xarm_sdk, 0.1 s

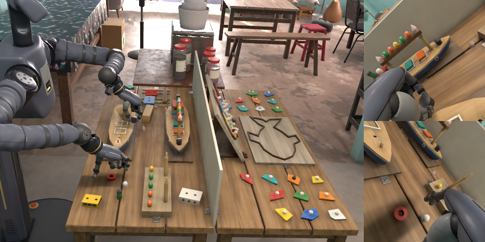R 380 -319 68, 0 0 -100, 90 43 0, 96, tips 15 -12 123, 23 106 124, 6 106 125, -10 40 66, -22 39 60. L 467 -19 122, 2 0 -100, -100 7 -2, 6, tips 15 -33 124, 15 -63 125, 7 -45 63, -10 -42 56, -22 -42 51. Camera 467 -1463 914, 13 87 -48, 99 -11 6
right.set_servo_cartesian([380.0, -319.1, 68.0, -179.9, 0.1, 115.5])
right.set_gripper_position(850)
right.move_thumb(15.1, -12.3, 123.0)
right.move_index(23.2, 105.6, 124.3)
right.move_middle(6.1, 106.3, 125.3)
right.move_ring(-9.9, 39.9, 66.3)
right.move_little(-21.7, 39.0, 59.8)
left.set_servo_cartesian([467.0, -19.4, 122.4, -178.7, 0.1, -94.3])
left.set_gripper_position(54)
left.move_thumb(15.2, -32.8, 123.9)
left.move_index(15.2, -62.8, 125.1)
left.move_middle(6.8, -45.0, 62.6)
left.move_ring(-10.0, -42.3, 56.1)
left.move_little(-22.0, -42.1, 51.0)

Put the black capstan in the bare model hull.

right.set_servo_cartesian([379.9, -319.1, 68.1, -179.9, 0.1, 115.5])
right.move_thumb(14.9, -12.0, 123.1)
right.move_index(23.1, 105.7, 124.2)
right.move_middle(6.0, 106.3, 125.3)
right.move_ring(-10.0, 39.9, 65.6)
right.move_little(-21.5, 39.0, 59.7)
left.set_servo_cartesian([437.6, -62.2, 122.4, -178.9, 0.1, -94.3])
left.set_gripper_position(0)
left.move_thumb(16.3, -46.2, 119.8)
left.move_index(17.4, -48.8, 120.9)
left.move_middle(6.8, -45.0, 62.5)
left.move_ring(-10.5, -41.7, 56.5)
left.move_little(-21.6, -42.2, 51.2)
